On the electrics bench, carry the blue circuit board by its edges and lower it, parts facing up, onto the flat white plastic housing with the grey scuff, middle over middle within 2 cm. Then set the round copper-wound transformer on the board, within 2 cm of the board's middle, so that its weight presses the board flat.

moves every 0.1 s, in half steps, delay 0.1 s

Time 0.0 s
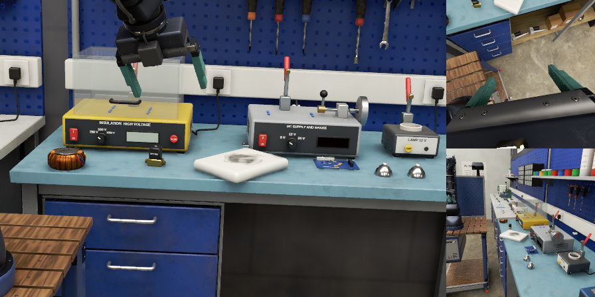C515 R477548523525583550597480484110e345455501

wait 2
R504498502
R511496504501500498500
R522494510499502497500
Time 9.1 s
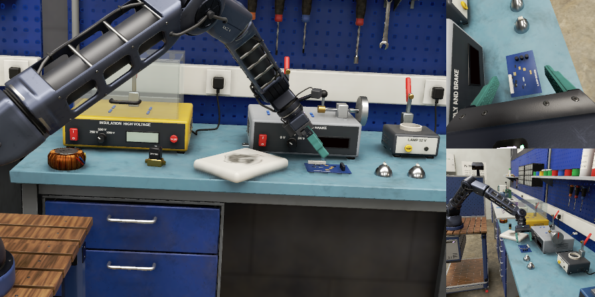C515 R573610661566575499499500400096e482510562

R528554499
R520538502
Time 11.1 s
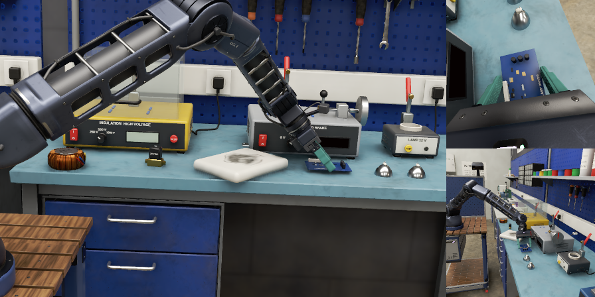C515 R578618661566575499498500400079e486517564

R451412494500474500500
R424420488500466500500
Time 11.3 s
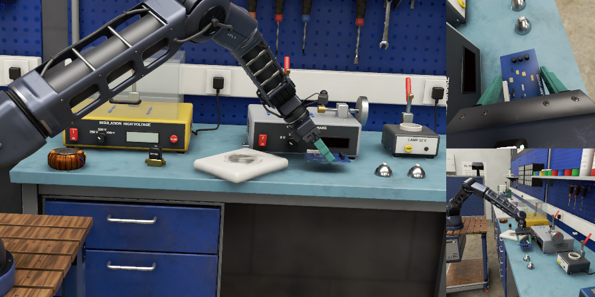C515 R576611661566575502503500400079e484512562

R402444483500460500500
R391468482500458500500
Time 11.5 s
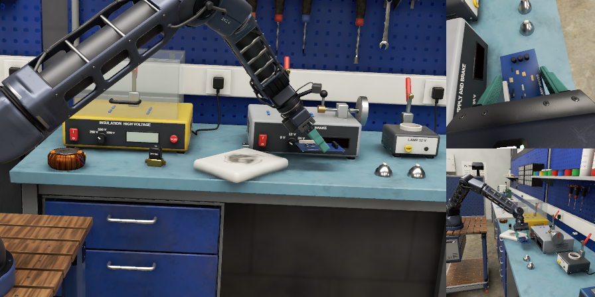C515 R571605660566575507511500401079e481504557

R388488480499456502500
R387494482499456502500
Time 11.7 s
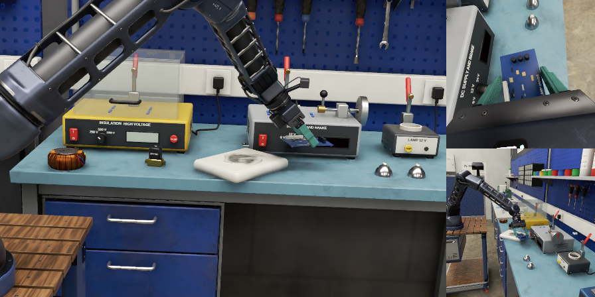C515 R560601658564575517526500404079e477496551

R388498480499456502500e465442442
R387498482502456501500
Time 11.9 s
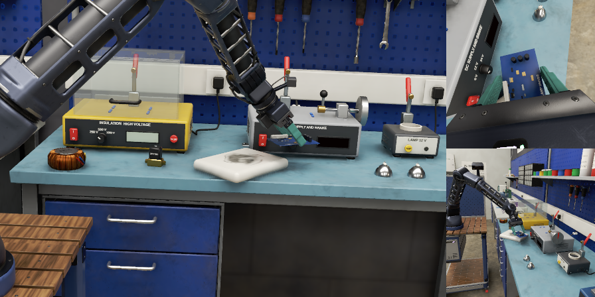C515 R550601657561575525539500408079e473490546

R383498480502456501500
R379500480502458501500
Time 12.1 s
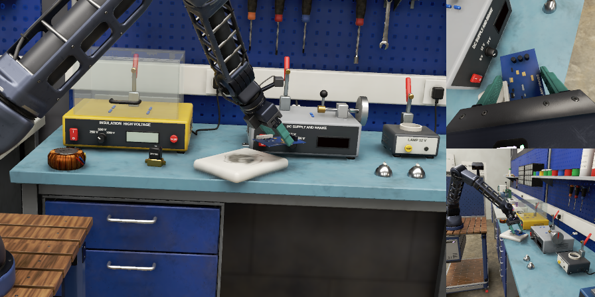C515 R540601655557575534551500414079e470485541

R382502479499462502500
R393506478499466502500
